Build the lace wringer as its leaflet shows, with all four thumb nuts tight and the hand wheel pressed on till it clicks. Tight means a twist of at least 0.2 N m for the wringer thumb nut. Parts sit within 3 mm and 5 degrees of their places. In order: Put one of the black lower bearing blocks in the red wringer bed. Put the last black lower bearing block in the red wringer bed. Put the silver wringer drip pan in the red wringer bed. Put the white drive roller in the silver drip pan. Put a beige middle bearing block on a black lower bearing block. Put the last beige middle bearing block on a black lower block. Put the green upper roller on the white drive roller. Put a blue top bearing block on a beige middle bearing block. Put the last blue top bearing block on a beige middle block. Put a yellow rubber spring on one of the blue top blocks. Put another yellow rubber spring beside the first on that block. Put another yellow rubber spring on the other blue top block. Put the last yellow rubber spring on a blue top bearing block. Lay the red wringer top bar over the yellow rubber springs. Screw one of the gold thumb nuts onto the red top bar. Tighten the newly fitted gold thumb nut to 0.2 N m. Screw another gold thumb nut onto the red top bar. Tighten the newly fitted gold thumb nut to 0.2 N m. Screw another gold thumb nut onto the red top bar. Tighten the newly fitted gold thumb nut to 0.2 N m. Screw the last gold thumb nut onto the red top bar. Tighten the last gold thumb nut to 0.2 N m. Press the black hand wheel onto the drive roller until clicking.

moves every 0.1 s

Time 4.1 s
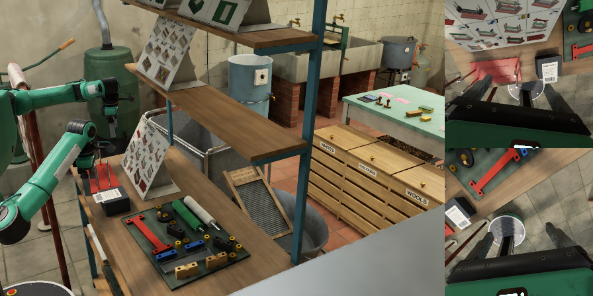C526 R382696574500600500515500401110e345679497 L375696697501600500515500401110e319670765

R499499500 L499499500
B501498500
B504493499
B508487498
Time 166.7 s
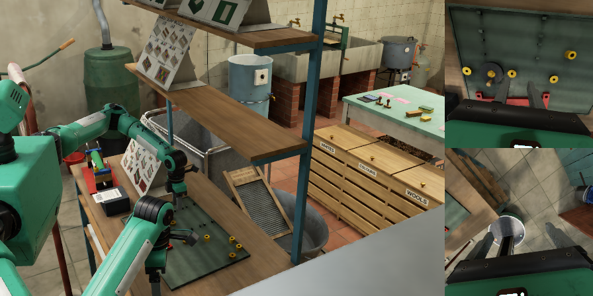C526 R460696454500600500506500400110e416680381 L456747616500600500545500410036e385668671

L540509470
L540509470
L539509471e542507470
L538508472e539505469
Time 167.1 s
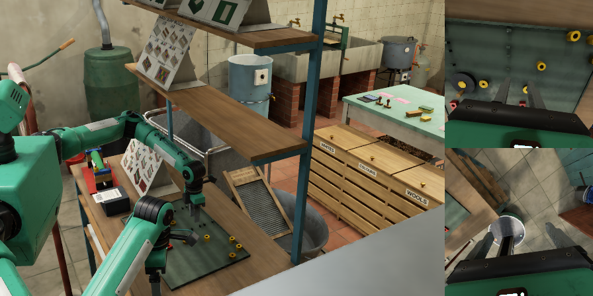C526 R460696454500600500506500400110e416679381 L474752603499600500545500411036e404672659

L532506477
L522504483
L512502491
L504500497
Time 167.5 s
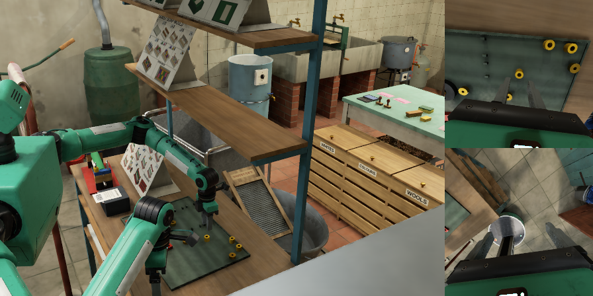C526 R460696454500600500506500400110e416680381 L485754595500600500545500410036e414674650

L500499500
hold
hold
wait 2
L499499501
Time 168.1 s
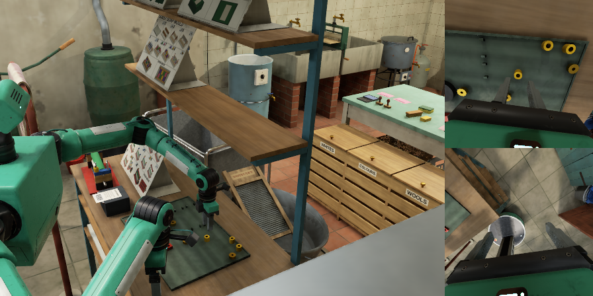C526 R460696454500600500506500400110e416680381 L486754595500600500545500410036e414674649

L499499502
hold
hold
hold
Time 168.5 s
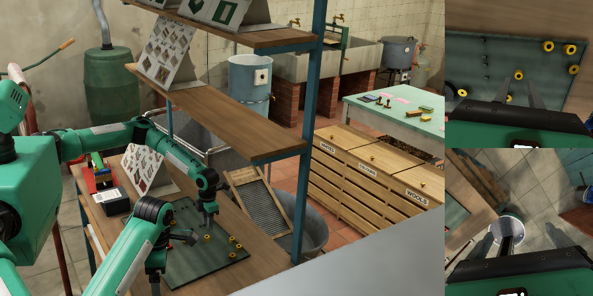C526 R460696454500600500506500400110e416680381 L486754596500600500545500410036e414674650

L497511498
L496523497500499500500
L497528499
L498526500e506511492
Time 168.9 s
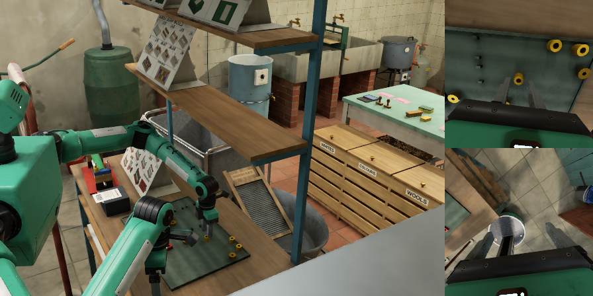C526 R460696454500600500506500400110e416680381 L485764595500600500545500411036e415678648

L498520499
L499512499
L499506500
hold
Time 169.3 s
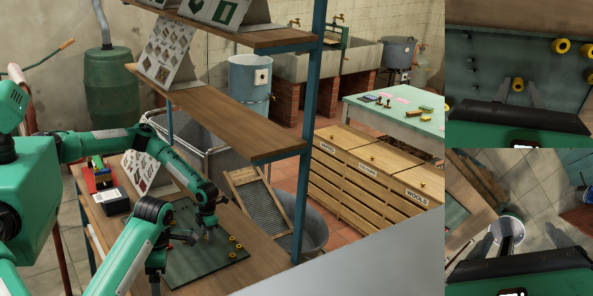C526 R460696454500600500506500400110e416680381 L485770595500600500545500411036e416681647

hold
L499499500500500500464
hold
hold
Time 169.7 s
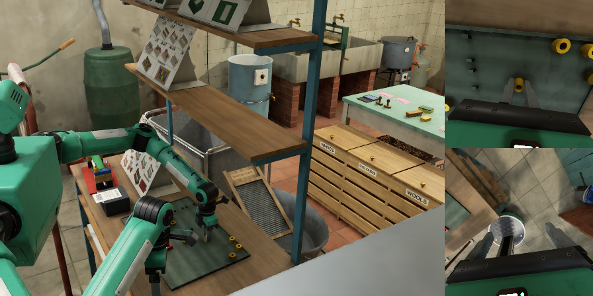C526 R460696454500600500506500400110e416680381 L485770595500600500545500411020e416681647

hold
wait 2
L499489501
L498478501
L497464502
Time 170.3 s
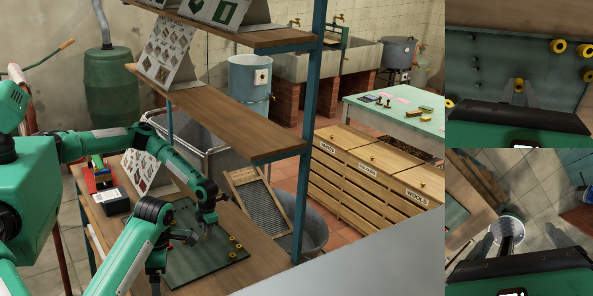C526 R460696454500600500506500400110e416680381 L485765595500600500545500411019e415679648

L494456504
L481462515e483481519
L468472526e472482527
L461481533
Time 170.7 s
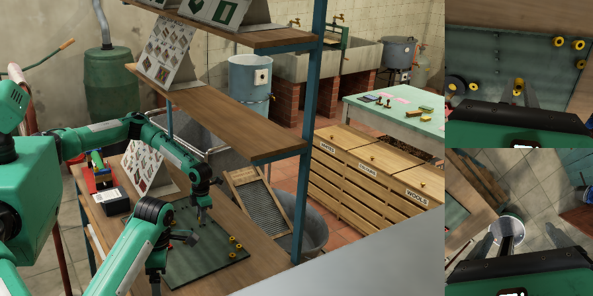C526 R460696454500600500506500400110e416680381 L477749601501600500545500411020e406671657

L459487535500501501500
L459490535
L459490534
L459489534
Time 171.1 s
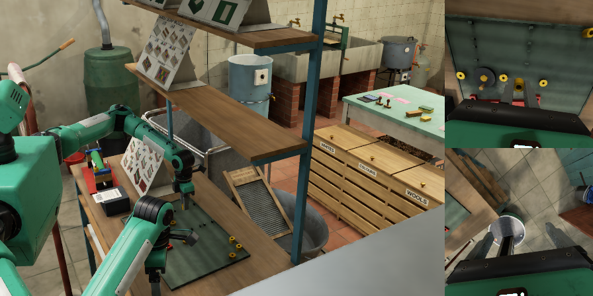C526 R460696454500600500506500400110e416680381 L459744617500600500545500410019e386668670

L459489534
L459489534
L459489535500500500500
L459489535
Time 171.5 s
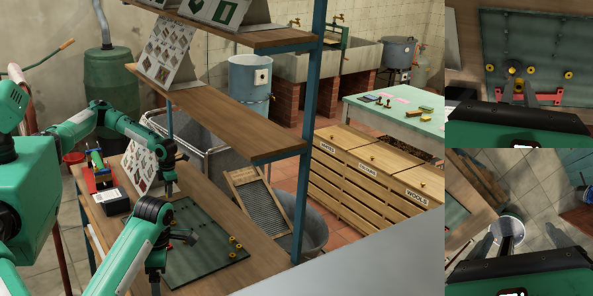C526 R459696454500600500506500400110e416680381 L441740632500600500544500410019e362666678

L459489534
L459489534
L459488534500501500500
L459489533
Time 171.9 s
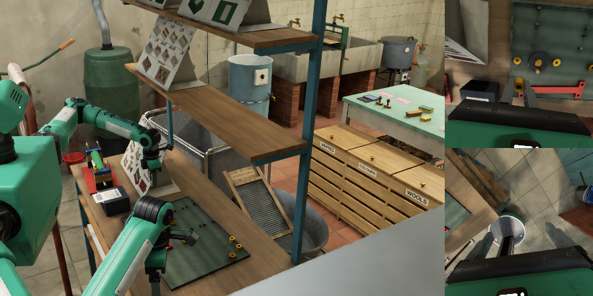C526 R460696454500600500506500400110e416680381 L423735648501600500544500410019e337664679

Re501499501 L459489533e449500493
L460489533e451502490
L460489534e453501488
L459489535e455500486
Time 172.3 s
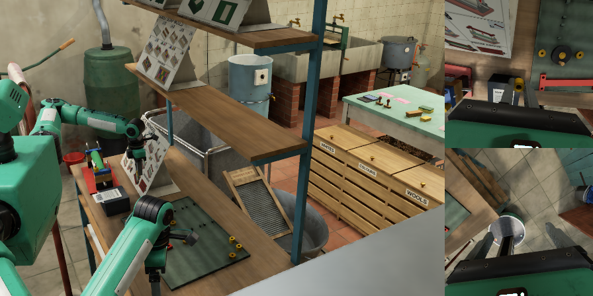C526 R459695454500600500506500400110e416679381 L405730663501600500543499410019e313664675

L459490534e458500484
L459492533e461500483
L459493534e465498483
L458495535501501500500e467499481
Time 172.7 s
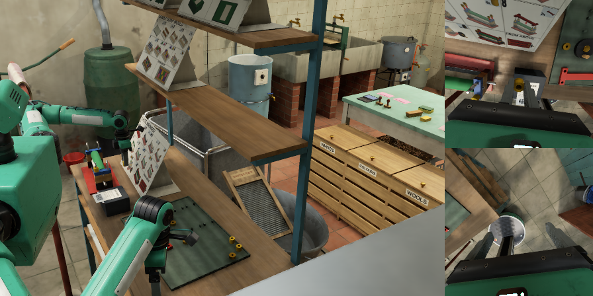C526 R459696454500600500506500400110e416680381 L386727678500600500544499410019e295663666

L459497534e471499482
L460499533e476499484
L463501531e481499486
L471501524e487500490
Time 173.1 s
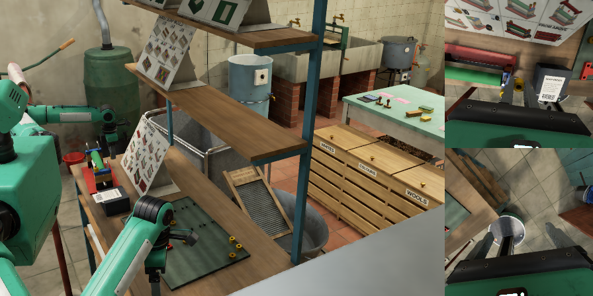C526 R459696454500600500506500400110e416680381 L371727691501600500543500410019e283663659

L480501516
L490500507
hold
hold
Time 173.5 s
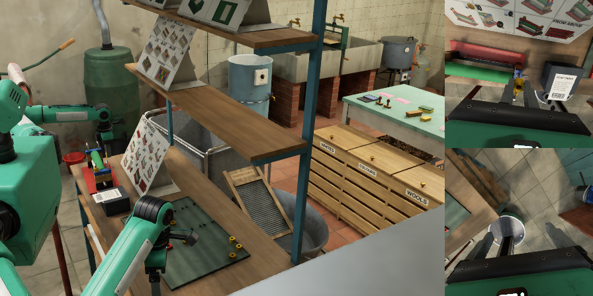C526 R460696454500600500506500400110e416680381 L364728697500600500543500410019e280663657

hold
hold
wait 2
L499499498
hold
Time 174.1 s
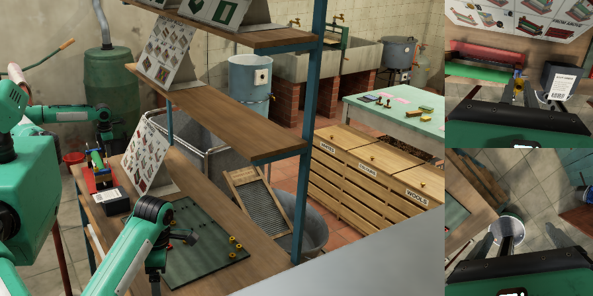C526 R460695454500600500506500400110e416679381 L364727697500600500543500410019e280663657

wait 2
L498500499
L497501498
L495502498
L495503498
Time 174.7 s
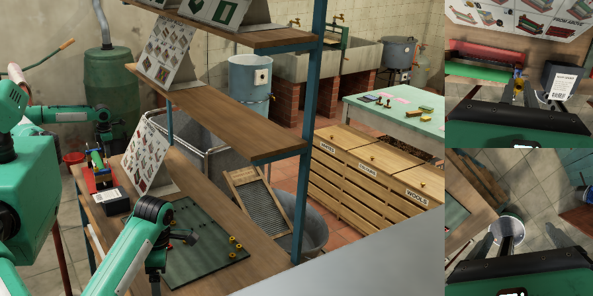C526 R460696454500600500506500400110e416679381 L363728697500600500543500410019e280663656

L495503498
L495502498
L496503498
L498504498
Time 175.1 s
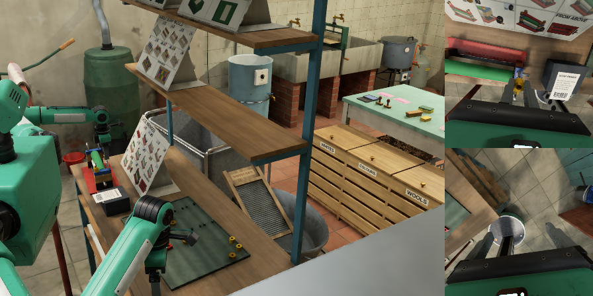C526 R459695454500600500506500400110e416679381 L361730696500600500543500410019e279663655

L498504499
L499504499
L499504499
L499504499
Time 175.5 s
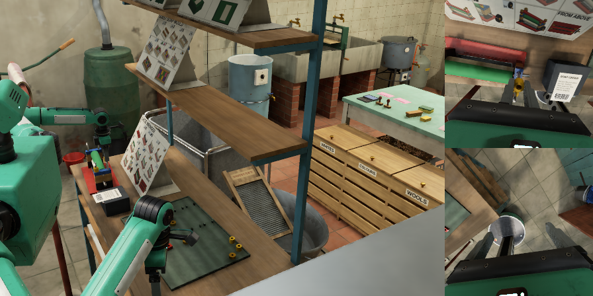C526 R460696454500600500506500400110e416679381 L361733696500600500543500410019e279663655

L499504500
L499503499
hold
L499499499
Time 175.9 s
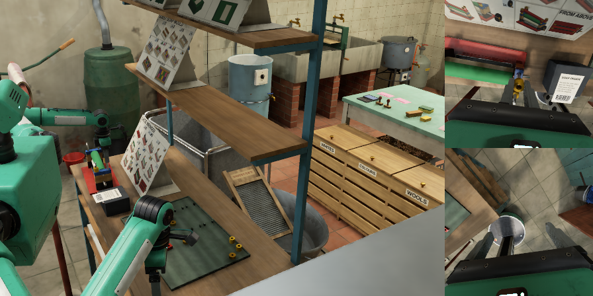C526 R459696454500600500506500400110e416680381 L361734696500600500543500410019e279663655

hold
L499499499
L499507499e502505501
L499515499e503506502
L499517499e503506502
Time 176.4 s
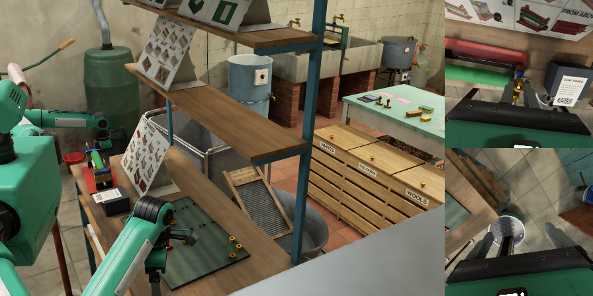C526 R460695454500600500506500400110e416680381 L361738696500600501543501410019e279665656

L498517498499500500500e504502503
L498513498e504501503
L498509498e503502502
hold
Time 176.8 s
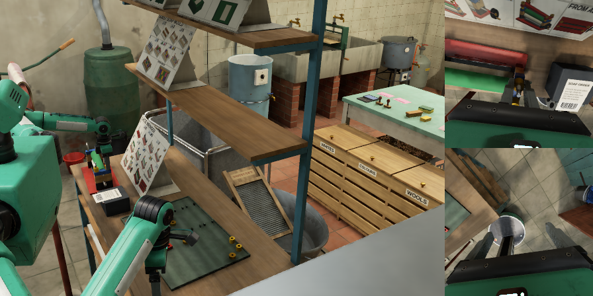C526 R460695454500600500506500400110e416679381 L361744696500600500543500410019e280666656

hold
hold
hold
L499499499500500500500
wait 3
L499499499500500500515
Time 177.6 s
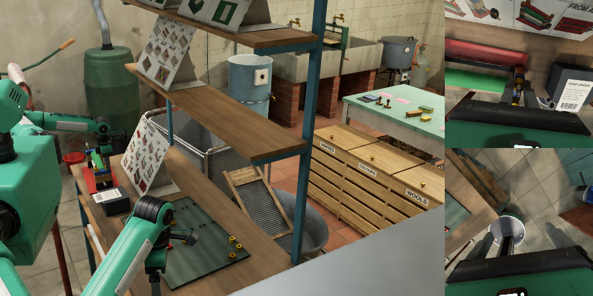C526 R460696454500600500506500400110e416679381 L361744696500600500543500410019e280666657

L499499499500500500512
hold
hold
L499495499
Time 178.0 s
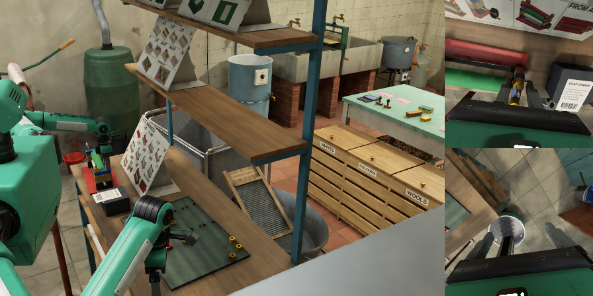C526 R459695454500600500506500400110e416679381 L361743696500600500543500410031e280666657

L499484499
L500472498
L504461495e498494499
L512460489e503496503
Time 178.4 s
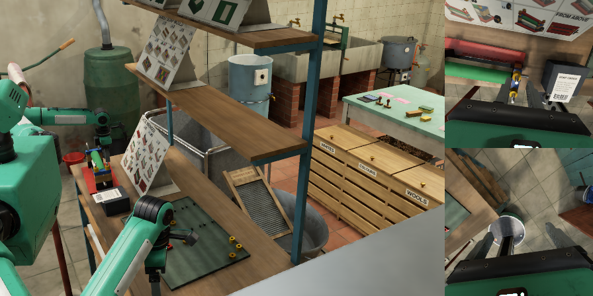C526 R459696454500600500506500400110e416679381 L363730695501600500543500410031e279663656

L527476479e513498511
L538494472500500501505e524499519
L543504469e531502521
L542506469
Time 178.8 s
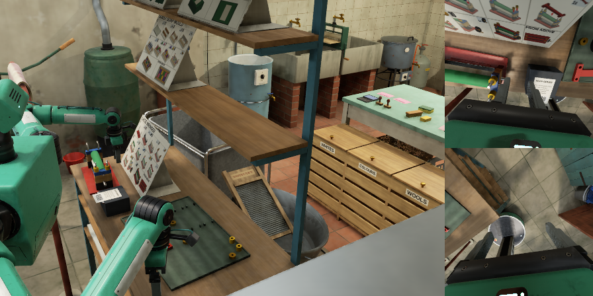C526 R460696454500600500506500400110e416679381 L377727685499600500543501410036e288663663

L541506469
L541507468
L542507468e542502520
L541508469e544503519
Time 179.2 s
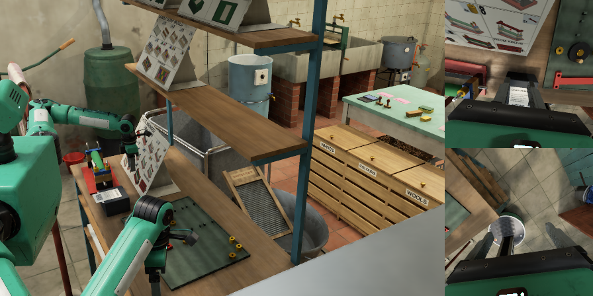C526 R459696454500600500506500400110e416680381 L399731670499600500543501410036e305663672

L542508469e547502516
L542508469
L541508469
L541507469500499499500
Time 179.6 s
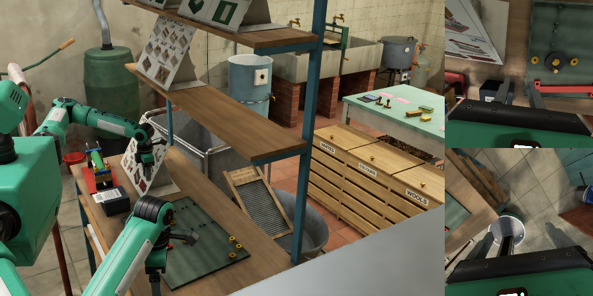C526 R460696454500600500506500400110e416680381 L418735656499600500543501410036e327664678

L541507469
L541508469
L542508469e557500499
L542507469e557499496
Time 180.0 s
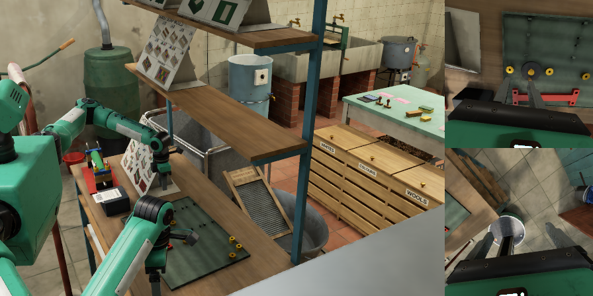C526 R460695454500600500506500400110e416679381 L438739643500600500544500410036e351665679

L541507469e555500492
L541508470e555502488
L542508470
L541508469
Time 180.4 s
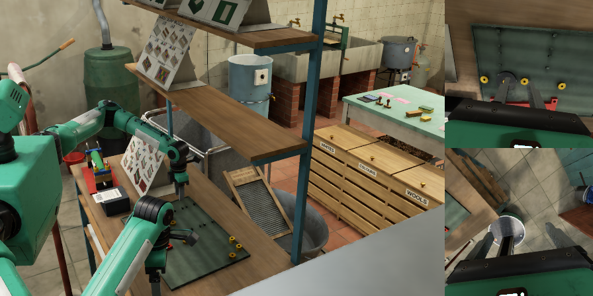C526 R460696454500600500506500400110e416679381 L457743630500600500544500410036e376665674

L541508469
L542507470500499500500
L542507469
L542508469500500499500e546506470
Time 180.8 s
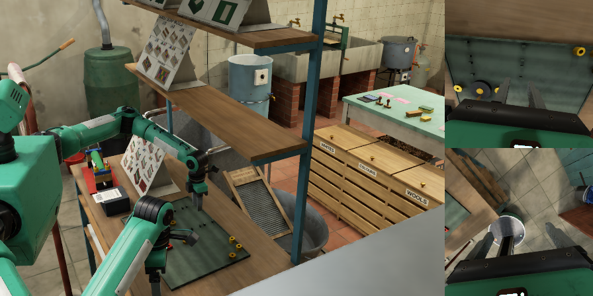C526 R460696454500600500506500400110e416679381 L476747616499600500545500410036e397668664

L541508470e543505468
L541507470e541508465
L541507470e538509463
L541508470e536509460
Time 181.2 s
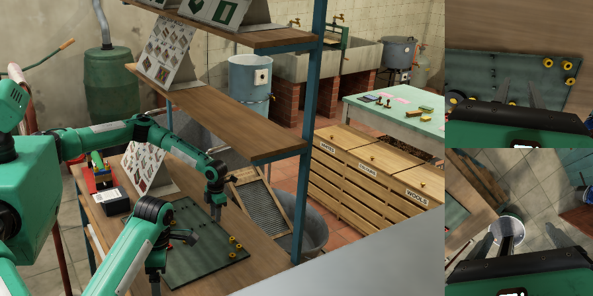C526 R460696454500600500506500400110e416679381 L495751603499600500544500410036e415671649

L540508471e536510456
L535506475500499499500
L526505481
L516503488
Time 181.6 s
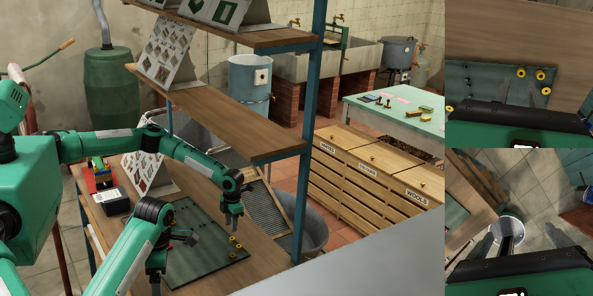C526 R460696454500600500506500400110e416679381 L510754592499600500545500411036e428675632

L507500495
hold
hold
hold
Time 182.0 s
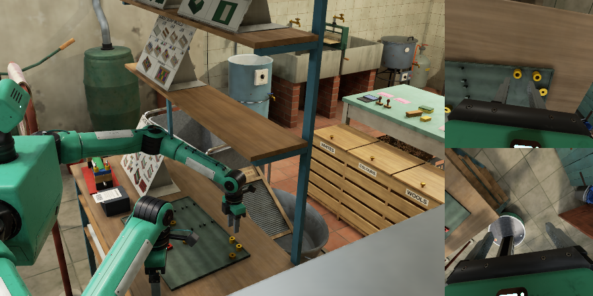C526 R459696454500600500506500400110e416679380 L511754592500600500545500411036e429676630

hold
hold
L498499502
hold
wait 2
